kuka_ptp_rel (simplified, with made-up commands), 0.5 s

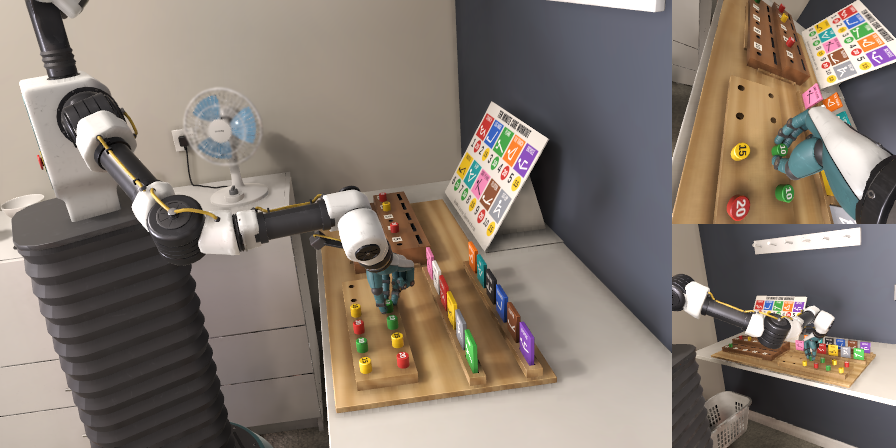R joints 12 60 70 88 -70 -58, 417 -565 954, 0 0 -100, 82 58 0, 17, tips 15 29 124, 24 60 125, 7 62 126, -10 40 66, -21 39 60. Torso joints 457. Base. Camera -94 -1455 1574, 39 83 -39, 87 -47 -12

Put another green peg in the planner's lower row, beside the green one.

PTP_REL {A1 -3.37, A2 8.01, A3 8.66, A4 5.81, A5 0.88, A6 7.63}
GRIP(0.0)
SET_thumb({thumb_x 1.0, thumb_y 6.2, thumb_z -0.8})
SET_index({index_x -1.0, index_y -0.1, index_z -0.7})
SET_middle({middle_x 0.1, middle_y -4.1, middle_z -1.0})
SET_ring({ring_x 0.0, ring_y 0.0, ring_z -3.0})
SET_little({little_x 0.9, little_y 1.0, little_z -2.1})
